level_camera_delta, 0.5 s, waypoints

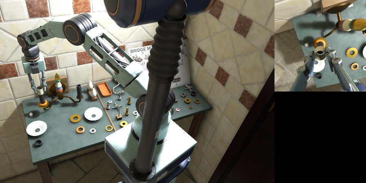R -423 863 939, 0 100 0, 91 0 42, 31. Base. Camera 1049, 6 67 74, 100 -9 0

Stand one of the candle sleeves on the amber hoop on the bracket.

R499544499500500500495 B500500500
